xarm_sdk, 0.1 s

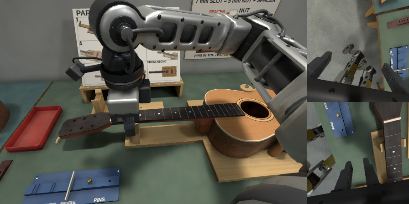R 329 -107 1019, 1 0 -100, 91 -42 1, 24. L 269 328 1033, 0 -1 -100, 65 -76 1, 110. Base. Head -30 41. Camera 113 -42 1280, 65 -38 -66, -50 -87 0
right.set_servo_cartesian([329.2, -107.4, 1018.8, 179.7, -0.5, 65.4])
right.set_gripper_position(189)
left.set_servo_cartesian([269.4, 328.3, 1033.0, 179.7, 0.3, 40.3])
left.set_gripper_position(850)
base.move(0.0, 0.0, 0.0)
head.move(-30.0, 41.0)

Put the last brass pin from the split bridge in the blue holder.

right.set_servo_cartesian([326.7, -171.7, 1017.8, 179.9, 0.0, 65.4])
left.set_servo_cartesian([269.5, 328.2, 1033.1, 179.7, 0.3, 40.3])
